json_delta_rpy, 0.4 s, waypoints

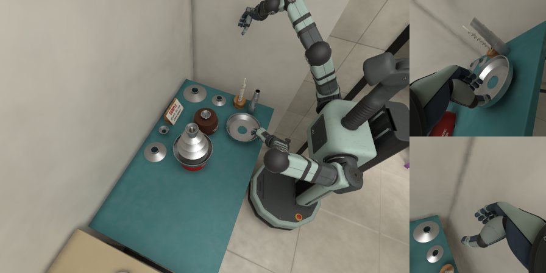R 535 -420 501, 35 10 -93, 27 -96 0, 52, tips 13 7 105, 18 72 106, 3 72 105, -10 72 102. L 355 -88 88, 24 -27 -93, -61 71 -36, 28, tips 13 -19 105, 18 -60 105, 3 -59 105, -10 -60 102. Base. Camera 578 577 1135, 6 -50 -86, -99 -15 2

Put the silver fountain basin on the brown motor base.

{"right": {"position": {"x": 0.1, "y": -0.1, "z": -0.1}, "thumb": {"thumb_x": 0.3, "thumb_y": -0.4, "thumb_z": -0.1}, "index": {"index_x": 0.0, "index_y": 0.2, "index_z": 0.0}, "middle": {"middle_x": 0.0, "middle_y": -0.6, "middle_z": 0.0}, "ring": {"ring_x": 0.0, "ring_y": -0.2, "ring_z": 0.0}}, "left": {"position": {"x": 2.7, "y": -4.9, "z": -31.1}, "rotation": {"roll": -0.5, "pitch": 0.3, "yaw": 0.3}, "grip": 0.35, "thumb": {"thumb_x": 0.0, "thumb_y": -0.3, "thumb_z": 0.2}, "index": {"index_x": -0.1, "index_y": 0.1, "index_z": 0.7}, "middle": {"middle_x": 0.0, "middle_y": -0.2, "middle_z": 0.1}, "ring": {"ring_x": -0.1, "ring_y": -1.1, "ring_z": 0.0}}}
